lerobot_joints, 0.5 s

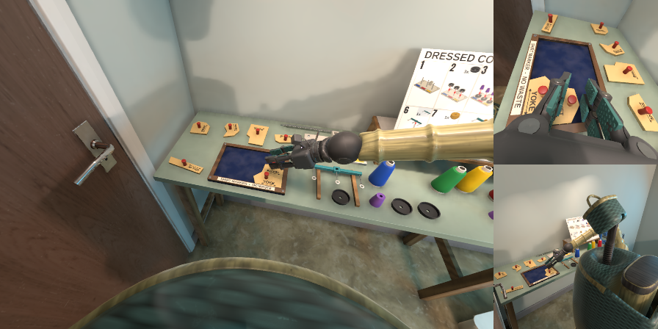R joints 117 50 50 131 70 12 24, 614 -15 861, 28 76 -59, 94 -35 0, 28. Torso joints 513. Camera 129 10 1359, 66 10 -74, 15 -99 0
{"j1.pos": 116.7, "j2.pos": 49.7, "j3.pos": 50.5, "j4.pos": 130.9, "j5.pos": 70.0, "j6.pos": 12.4, "j7.pos": 24.3, "grip.pos": 25, "t1.pos": 512.6}

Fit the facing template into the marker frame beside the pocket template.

{"j1.pos": 114.1, "j2.pos": 44.5, "j3.pos": 63.4, "j4.pos": 130.7, "j5.pos": 57.9, "j6.pos": 34.7, "j7.pos": 54.3, "grip.pos": 99, "t1.pos": 512.6}
